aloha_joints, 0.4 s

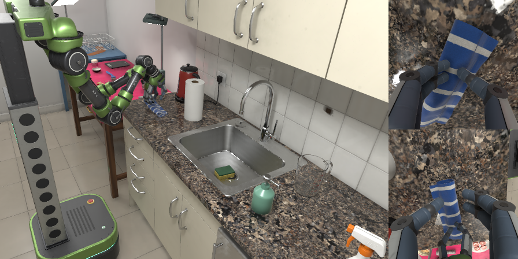R joints -22 23 112 -20 -99 -159, 570 -66 1032, 0 0 -100, -99 16 0, 29, tips 0 -24 145, 12 22 146, -12 22 146. L joints -18 19 100 -20 -84 -153, 606 90 941, 0 0 -100, 97 23 0, 11, tips 0 14 146, 12 -14 147, -12 -14 147. Torso joints 628. Base. Camera -178 -1549 1774, 49 71 -50, 84 -54 5
[-0.313, 0.340, 1.747, -0.341, -1.466, -2.673, 0.09, 0.000, 0.014, 0.146, 0.012, -0.014, 0.147, -0.012, -0.014, 0.147, -0.379, 0.403, 1.960, -0.342, -1.728, -2.772, 0.23, 0.000, -0.024, 0.145, 0.012, 0.022, 0.146, -0.012, 0.022, 0.146, 0.628, 0.000, 0.000, 0.000]

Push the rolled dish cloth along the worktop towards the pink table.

[-0.237, 0.314, 1.784, -0.295, -1.456, -2.739, 0.10, 0.000, 0.016, 0.146, 0.012, -0.013, 0.146, -0.012, -0.014, 0.147, -0.379, 0.403, 1.960, -0.342, -1.728, -2.772, 0.23, 0.000, -0.024, 0.145, 0.012, 0.023, 0.146, -0.012, 0.023, 0.146, 0.628, 0.000, 0.000, 0.000]
